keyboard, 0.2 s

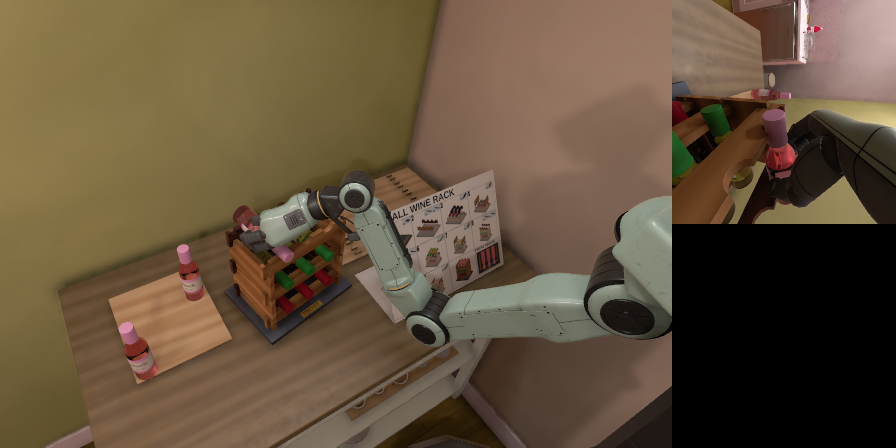R -127 741 726, -54 63 55, -71 0 -70, 39, tips 20 28 149, 31 85 150, 8 87 150, -14 52 67. Base. Camera 1012, 4 70 72, 100 -6 0

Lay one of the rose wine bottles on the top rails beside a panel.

> f4 x15
